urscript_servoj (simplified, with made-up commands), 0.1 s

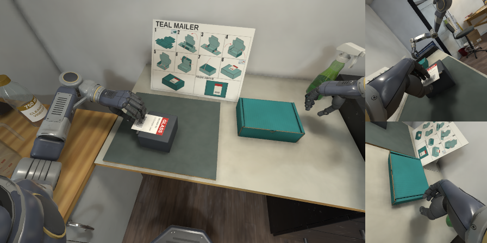R joints 53 69 -48 54 79 -89 -59, 577 -398 1018, 0 0 -100, 65 76 0, 24, tips 15 28 124, 21 66 126, 4 67 125, -12 67 121, -27 69 109. L joints 52 52 -50 61 111 -107 -87, 466 225 994, -6 -57 -82, 9 81 -57, 20, tips 16 -28 124, 21 -62 126, 4 -64 126, -12 -65 122, -27 -67 109. Torso joints 619. Base. Head 8 52. Camera 109 10 1474, 61 9 -79, 14 -99 0
right: servoj([0.9253, 1.2120, -0.8314, 0.9455, 1.3841, -1.5549, -1.0255])
right: rq_move(192)
right: set_thumb([0.015, 0.028, 0.124])
right: set_index([0.021, 0.066, 0.126])
right: set_middle([0.004, 0.067, 0.125])
right: set_ring([-0.012, 0.067, 0.121])
right: set_little([-0.027, 0.069, 0.109])
left: servoj([0.9047, 0.8990, -0.8733, 1.0622, 1.9339, -1.8689, -1.5239])
left: rq_move(202)
left: set_thumb([0.016, -0.028, 0.124])
left: set_index([0.021, -0.062, 0.126])
left: set_middle([0.004, -0.064, 0.126])
left: set_ring([-0.012, -0.065, 0.122])
left: set_little([-0.027, -0.067, 0.109])
set_torso([0.619])
set_base([0.000, 0.000, 0.0000])
set_head([0.1389, 0.9060])

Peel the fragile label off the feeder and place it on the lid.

right: rq_move(191)
right: set_thumb([0.015, 0.027, 0.124])
right: set_index([0.021, 0.067, 0.125])
right: set_middle([0.004, 0.066, 0.125])
left: servoj([0.9028, 0.8990, -0.8716, 1.0673, 1.9347, -1.8662, -1.5172])
left: rq_move(226)
left: set_thumb([0.015, -0.032, 0.124])
left: set_index([0.021, -0.055, 0.125])
left: set_middle([0.004, -0.058, 0.125])
left: set_ring([-0.012, -0.060, 0.122])
left: set_little([-0.027, -0.062, 0.109])
set_base([0.000, 0.000, 0.0002])
set_head([0.1373, 0.9060])
